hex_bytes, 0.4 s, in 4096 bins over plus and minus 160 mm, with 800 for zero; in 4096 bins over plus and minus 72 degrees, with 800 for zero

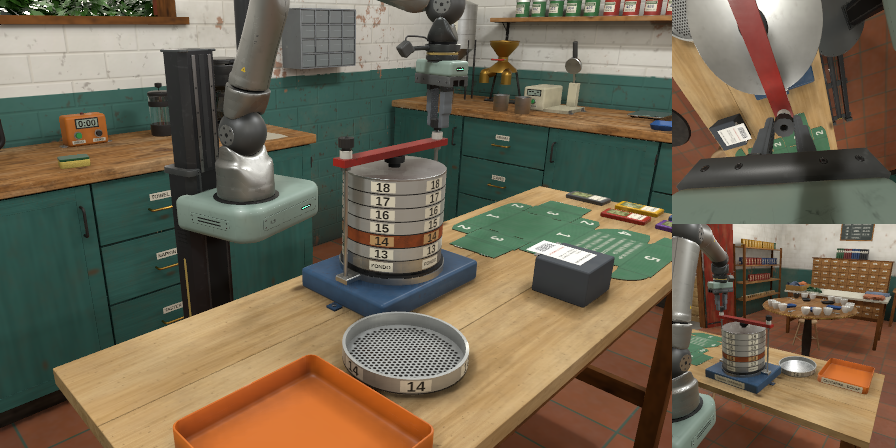R 211 184 1153, 0 100 1, -49 -1 87, 26. Base. Camera 512, 0 34 94, 100 0 0

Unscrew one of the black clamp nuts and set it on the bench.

7FF8007F97FE8082A7FFF800800800
